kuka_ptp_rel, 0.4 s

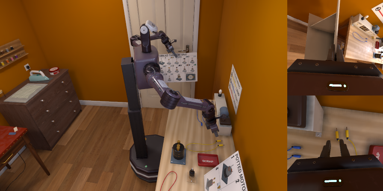R joints 93 79 -121 100 -43 -11 -70, 477 -435 78, 33 -2 -94, -6 -100 0, 26. L joints 81 117 -79 107 -63 38 -87, 367 478 301, 46 -49 -74, -11 -86 50, 3. Torso joints 829. Base. Camera 29 -1349 1095, -3 83 -56, 99 -4 -11

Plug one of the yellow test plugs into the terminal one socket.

R: PTP_REL {A1 -0.54, A2 -1.46, A3 0.00, A4 -1.05, A5 0.18, A6 0.22, A7 0.73}
L: PTP_REL {A1 -0.04, A2 -0.20, A3 -0.01, A4 -0.16, A5 0.00, A6 -0.05, A7 0.03}
L: GRIP(0.1)
